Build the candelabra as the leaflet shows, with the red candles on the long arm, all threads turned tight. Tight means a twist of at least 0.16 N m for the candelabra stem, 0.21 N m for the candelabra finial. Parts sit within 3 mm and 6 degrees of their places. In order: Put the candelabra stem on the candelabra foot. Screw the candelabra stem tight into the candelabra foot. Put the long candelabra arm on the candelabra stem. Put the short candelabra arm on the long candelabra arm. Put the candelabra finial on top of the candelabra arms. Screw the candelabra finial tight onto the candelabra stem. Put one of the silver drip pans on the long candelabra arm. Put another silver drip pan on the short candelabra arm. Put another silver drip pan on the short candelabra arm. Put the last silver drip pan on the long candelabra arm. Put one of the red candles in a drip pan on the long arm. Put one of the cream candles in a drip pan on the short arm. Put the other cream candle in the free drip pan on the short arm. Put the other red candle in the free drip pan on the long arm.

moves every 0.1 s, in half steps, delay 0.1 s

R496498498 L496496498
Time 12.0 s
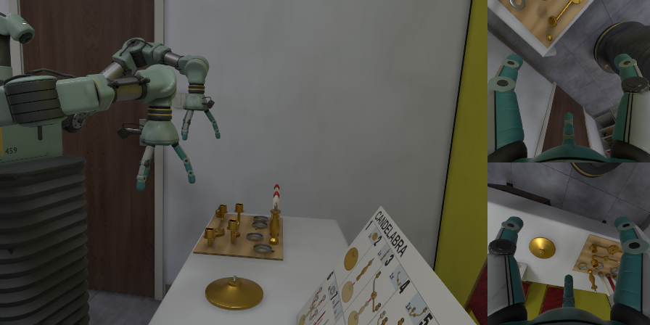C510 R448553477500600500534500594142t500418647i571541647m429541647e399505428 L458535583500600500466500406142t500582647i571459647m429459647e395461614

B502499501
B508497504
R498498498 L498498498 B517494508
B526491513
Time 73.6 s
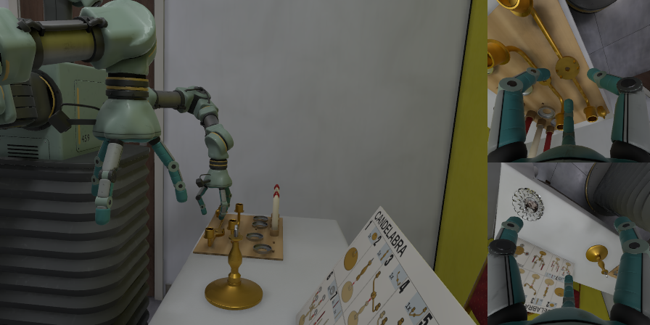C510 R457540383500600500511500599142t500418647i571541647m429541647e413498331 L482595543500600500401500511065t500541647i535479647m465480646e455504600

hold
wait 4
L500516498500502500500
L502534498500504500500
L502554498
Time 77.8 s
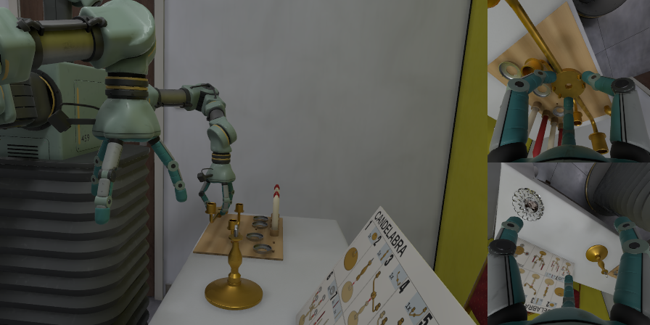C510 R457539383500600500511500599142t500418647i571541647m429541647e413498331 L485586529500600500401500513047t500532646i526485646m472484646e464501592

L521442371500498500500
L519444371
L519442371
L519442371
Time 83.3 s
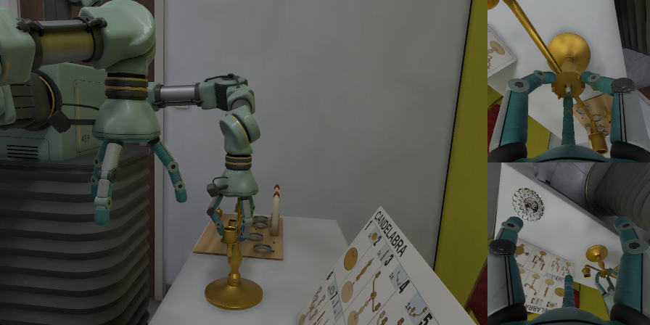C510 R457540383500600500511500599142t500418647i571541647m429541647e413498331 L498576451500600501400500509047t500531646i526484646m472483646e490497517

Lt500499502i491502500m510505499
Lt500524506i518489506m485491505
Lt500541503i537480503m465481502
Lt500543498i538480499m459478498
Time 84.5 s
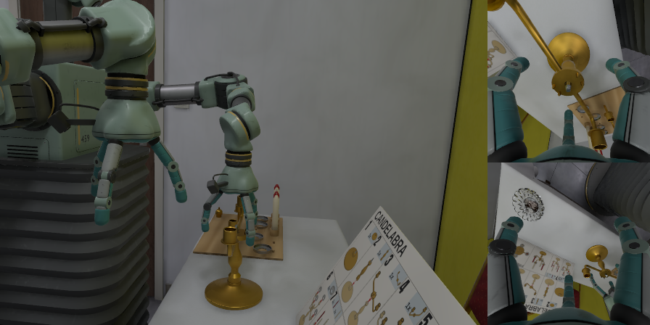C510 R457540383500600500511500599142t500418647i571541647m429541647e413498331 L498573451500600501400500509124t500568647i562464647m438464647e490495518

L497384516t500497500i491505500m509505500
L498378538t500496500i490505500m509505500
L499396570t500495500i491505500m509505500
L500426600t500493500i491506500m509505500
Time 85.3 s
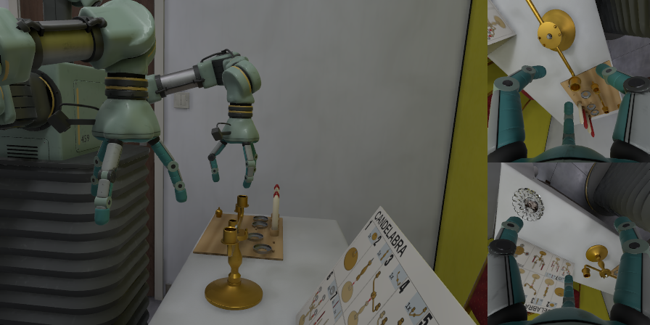C510 R457540383500600500511500599142t500418647i571541647m429541647e413498331 L499549473501600500401501510082t500554647i540477646m459476647e486478539

L500520638t500492500i490506487m510506488
L500522638500502502500t500489493i496502494m504502493
L500522638t500488489i497501495m504502494
L502522638t500488487m503501496
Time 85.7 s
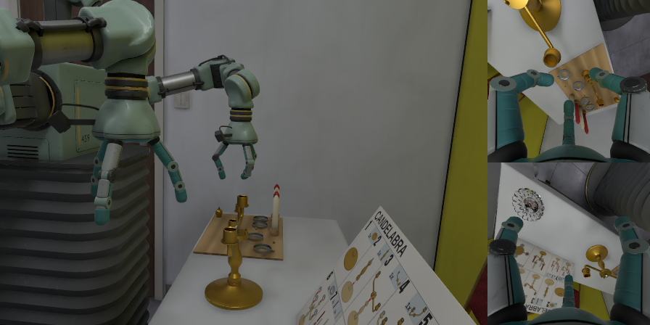C510 R457540383500600500511500599142t500418647i571541647m429541647e413498331 L499553498500600500401500511055t500539641i529483635m470483636e479481565

L502522638t500492496i496502497m504502497
L500522638t500494502i491505495m510506495
L500528632t500502503i501500500m500500499
L499538626500502500500t500501496i503499501m498499500
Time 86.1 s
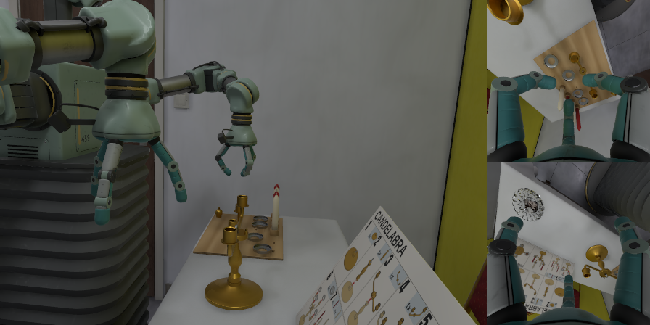C510 R457540383500600500511500599142t500418647i571541647m429541647e413498331 L499558521500600500401500511040t500531638i523487630m477487631e469484583

L501556612t500501495
L500572594t500500497
L499588570t500500499
R498498500 L498596548
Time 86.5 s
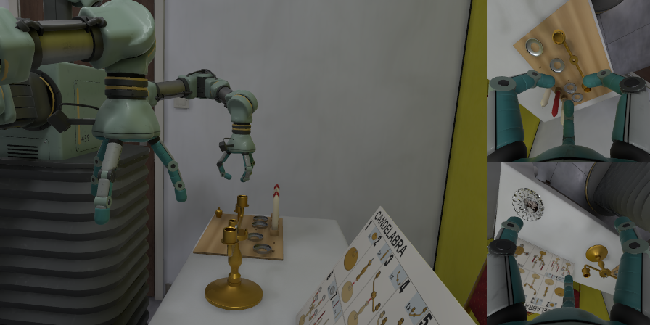C510 R457539383500600500511500599142t500418647i571541647m429541647e413498331 L500566536500600499401500512047t500532633i527485632m473484632e462489592

L499600526
L499602512
L498602504
L498602502
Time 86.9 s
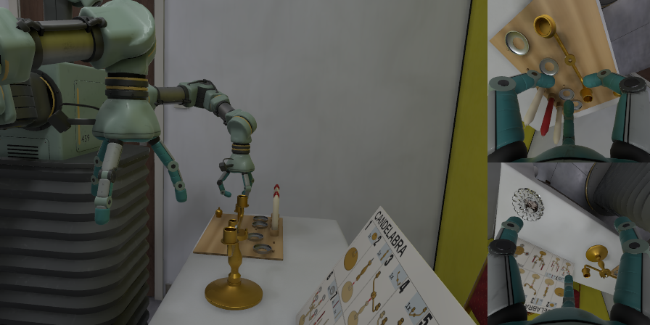C510 R457540383500600500511500599142t500418647i571541647m429541647e413498331 L500586540500600500401500512047t500532633i527485632m473484632e462500594

L498596500
L498590502
L496574500
L496554500
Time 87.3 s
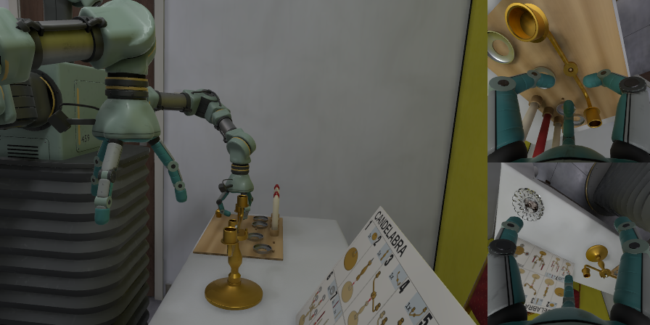C510 R457540383500600500511500599142t500418647i571541647m429541647e413498331 L500600541500600500401500512047t500532633i527485632m473484632e464506592

L498532500
hold
hold
hold
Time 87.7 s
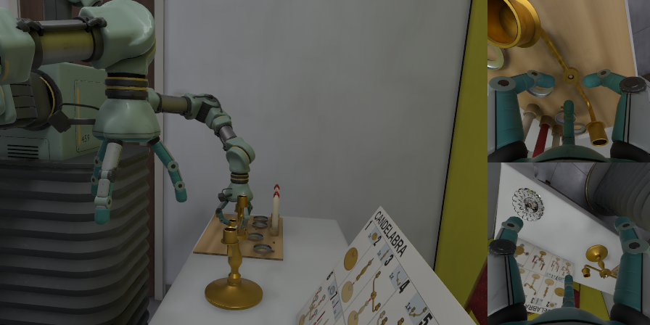C510 R457539383500600500511500599142t500418647i571541647m429541647e413498331 L500605540500600500401500512047t500532633i527485632m473484632e465510591

hold
hold
hold
L498498498
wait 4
L498514500
L498530500
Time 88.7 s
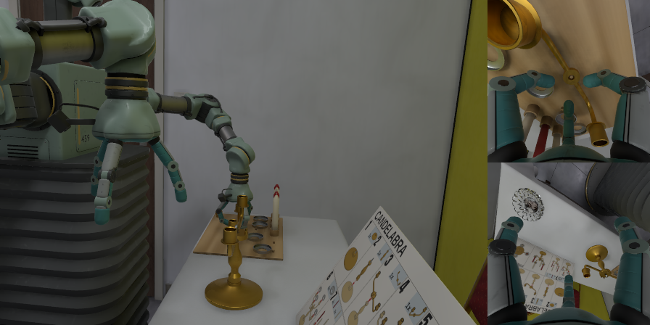C510 R457540383500600500511500599142t500418647i571541647m429541647e413498331 L500605540500600500401500512047t500532633i527485632m473484632e465511590

L498540500
L500538502
L498530500
L498524502
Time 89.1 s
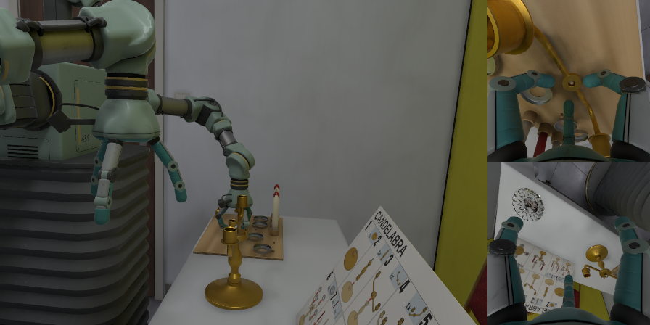C510 R457540383500600500511500599142t500418647i571541647m429541647e413498331 L500612540500600500401500512047t500532633i527485632m473484632e466515589

L498514500
hold
hold
L498498500
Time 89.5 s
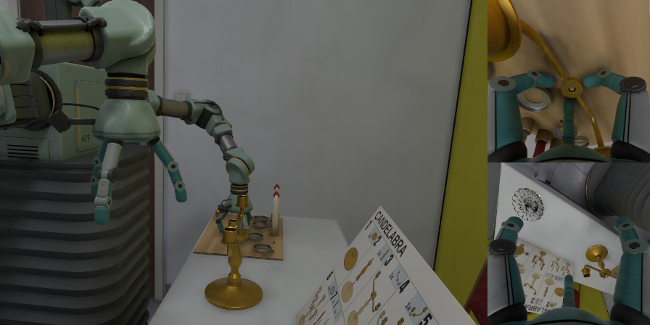C510 R457540383500600500511500599142t500418647i571541647m429541647e413498331 L500614540500600500401500512047t500532633i527485632m473484632e466516588

hold
hold
L498498502
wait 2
Lt500496500i496502501m504502501
hold
Li496502500m504502500
Li495503500m504503500
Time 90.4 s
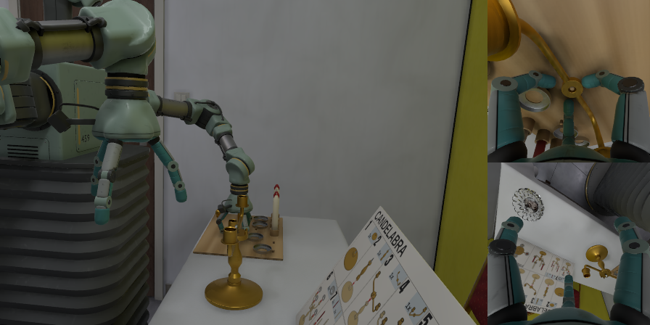C510 R457540383500600500511500599142t500418647i571541647m429541647e413498331 L500615540500600500401500512042t500529633i525486633m475486633e466516588

Li495503500m504503500
Li495503500m504503500
Li495503500m505502500
Li495503500m505502500
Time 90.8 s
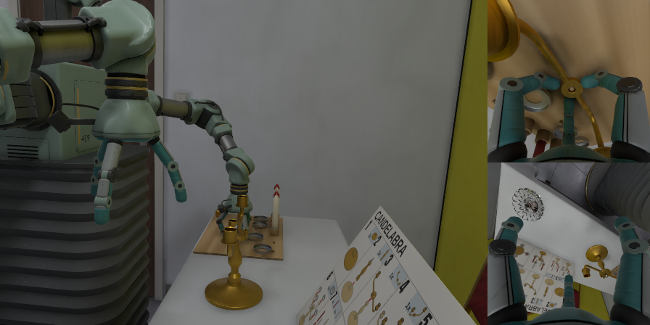C510 R457540383500600500511500599142t500418647i571541647m429541647e413498331 L500615540500600500401500512033t500529633i519489633m480489633e466516588

Li495503500m505502500
Li500500499m504503500
Lt500495498i496502497m503502497
Lt500491496i491505494m508505494
Lt500490496i489506493m509506493
